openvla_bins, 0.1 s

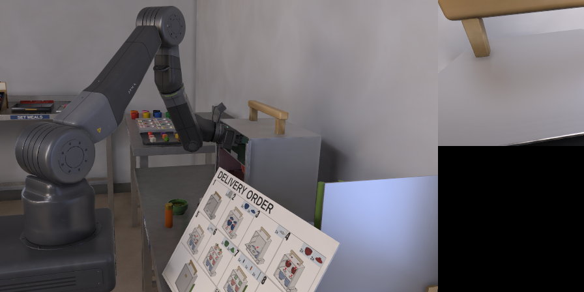R 124 -20 1324, 95 18 24, 19 24 -95, 70. Base. Camera 1306, 3 -97 -24

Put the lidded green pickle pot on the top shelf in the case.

128 128 128 128 128 128 193 128 128 128
